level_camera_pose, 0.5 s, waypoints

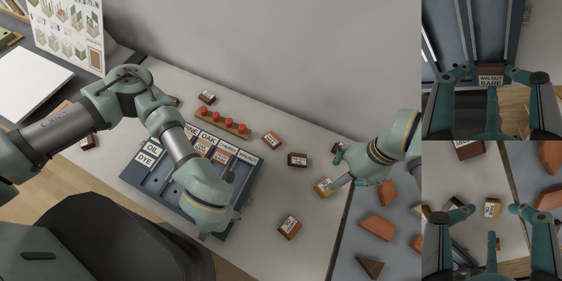R 351 568 186, 0 100 0, 12 0 -99, 67, tips 0 -41 147, 36 21 146, -36 21 147. L 0 608 80, 6 100 -3, 100 -6 1, 45, tips 0 33 147, 30 -19 147, -20 -11 144. Base. Camera 655, -2 88 47, 100 2 0
R588642297500600500512500401067t500500500i500500500m500500500 L500652270506600497600494501045t500500500i500500500m500500500 B500500500

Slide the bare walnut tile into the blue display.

Rt500499500m501500500 L499654271504600497600496500030t500486495i488516494m502502499
